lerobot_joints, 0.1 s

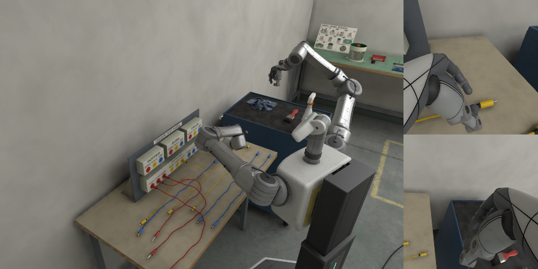R joints 104 86 -64 88 -88 89 -133, 595 -354 462, 5 16 -99, 96 -29 0, 9, tips 17 32 122, 18 69 124, 6 47 80, -10 43 72. L joints 95 21 -97 82 -136 53 -41, 691 -151 43, 21 -55 -81, -93 -36 0, 10, tips 17 -32 122, 18 -70 123, 7 -47 80, -11 -43 71. Torso joints 651. Base. Camera -469 951 1171, 67 -50 -54, -59 -80 1
{"right_j1.pos": 104.1, "right_j2.pos": 86.4, "right_j3.pos": -63.5, "right_j4.pos": 87.6, "right_j5.pos": -88.5, "right_j6.pos": 89.5, "right_j7.pos": -133.5, "right_grip.pos": 9, "right_thumb_x.pos": 16.7, "right_thumb_y.pos": 32.4, "right_thumb_z.pos": 122.0, "right_index_x.pos": 18.0, "right_index_y.pos": 69.4, "right_index_z.pos": 123.5, "right_middle_x.pos": 6.4, "right_middle_y.pos": 46.7, "right_middle_z.pos": 80.3, "right_ring_x.pos": -10.5, "right_ring_y.pos": 43.3, "right_ring_z.pos": 71.7, "left_j1.pos": 95.2, "left_j2.pos": 20.9, "left_j3.pos": -96.6, "left_j4.pos": 81.6, "left_j5.pos": -136.0, "left_j6.pos": 52.8, "left_j7.pos": -40.7, "left_grip.pos": 9, "left_thumb_x.pos": 16.7, "left_thumb_y.pos": -32.4, "left_thumb_z.pos": 122.4, "left_index_x.pos": 18.4, "left_index_y.pos": -69.6, "left_index_z.pos": 123.3, "left_middle_x.pos": 6.9, "left_middle_y.pos": -46.9, "left_middle_z.pos": 80.0, "left_ring_x.pos": -10.6, "left_ring_y.pos": -43.5, "left_ring_z.pos": 71.3, "t1.pos": 651.4, "forward.pos": 0.0, "left.pos": 0.0, "turn_left.pos": 0.0}

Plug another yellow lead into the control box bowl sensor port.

{"right_j1.pos": 104.1, "right_j2.pos": 86.4, "right_j3.pos": -63.5, "right_j4.pos": 87.5, "right_j5.pos": -88.4, "right_j6.pos": 89.5, "right_j7.pos": -133.5, "right_grip.pos": 9, "right_thumb_x.pos": 16.6, "right_thumb_y.pos": 32.6, "right_thumb_z.pos": 122.0, "right_index_x.pos": 17.9, "right_index_y.pos": 68.9, "right_index_z.pos": 123.4, "right_middle_x.pos": 6.2, "right_middle_y.pos": 47.2, "right_middle_z.pos": 80.1, "right_ring_x.pos": -10.5, "right_ring_y.pos": 43.3, "right_ring_z.pos": 71.8, "left_j1.pos": 95.0, "left_j2.pos": 20.6, "left_j3.pos": -96.6, "left_j4.pos": 81.2, "left_j5.pos": -136.1, "left_j6.pos": 52.6, "left_j7.pos": -40.6, "left_grip.pos": 9, "left_thumb_x.pos": 17.0, "left_thumb_y.pos": -32.1, "left_thumb_z.pos": 122.5, "left_index_x.pos": 18.4, "left_index_y.pos": -69.5, "left_index_z.pos": 123.3, "left_middle_x.pos": 6.8, "left_middle_y.pos": -47.4, "left_middle_z.pos": 79.7, "left_ring_x.pos": -10.6, "left_ring_y.pos": -43.5, "left_ring_z.pos": 71.4, "t1.pos": 651.3, "forward.pos": 0.0, "left.pos": 0.0, "turn_left.pos": 0.0}
